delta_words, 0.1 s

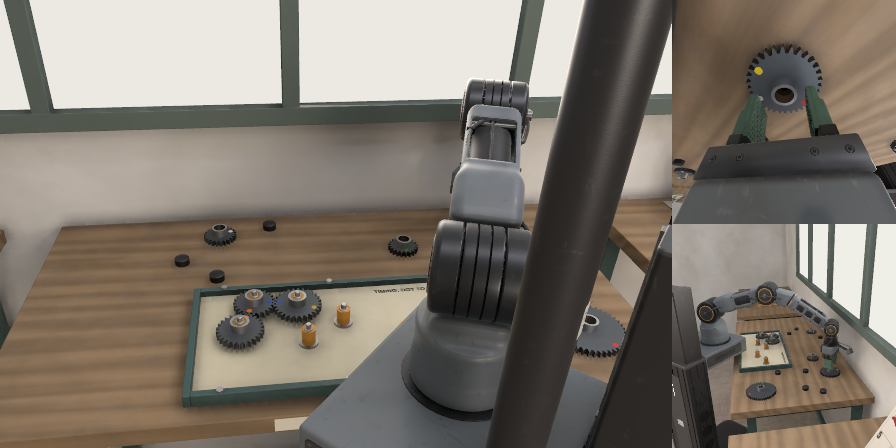R 316 657 1168, 0 100 0, 86 0 -52, 49. Base. Camera 710, 1 51 86, 100 -2 0

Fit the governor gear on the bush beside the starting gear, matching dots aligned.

R down 20 away 1 tipaway 0 B500500500
